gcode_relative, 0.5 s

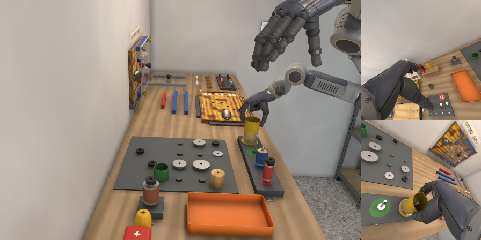R 277 -383 105, 1 -3 -100, 75 -66 3, 50, tips 15 15 125, 24 80 125, 6 80 125, -10 43 56, -22 42 51. L 506 106 459, 0 0 -100, -100 0 0, 96, tips 15 12 123, 21 -106 124, 4 -106 125, -13 -107 122, -28 -104 102. Base. Camera 821 569 574, -24 -88 -41, -97 24 4

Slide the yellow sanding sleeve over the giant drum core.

T1 G91 G1 X-0.1 Y-0.2 Z-21.4 A0.0 B0.0 C0.0 S35.3
